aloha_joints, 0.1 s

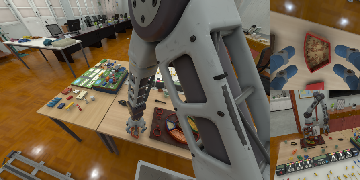R joints -45 38 133 0 10 -61, 509 276 70, -1 -1 -100, -27 96 0, 65, tips 18 -40 147, 18 41 146, -18 40 146, -18 -40 146. Torso joints 496. Base. Head 15 42. Camera 246 212 674, 71 19 -67, 26 -97 0
[-0.790, 0.662, 2.320, 0.005, 0.168, -1.064, 0.52, 0.018, -0.040, 0.147, 0.018, 0.041, 0.146, -0.018, 0.040, 0.146, -0.018, -0.040, 0.146, 0.496, 0.000, 0.000, 0.000, 0.264, 0.740]

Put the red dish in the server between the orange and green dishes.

[-0.796, 0.670, 2.312, -0.007, 0.170, -1.061, 0.51, 0.018, -0.040, 0.147, 0.018, 0.040, 0.146, -0.018, 0.040, 0.146, -0.018, -0.041, 0.146, 0.496, 0.000, 0.000, 0.000, 0.265, 0.739]
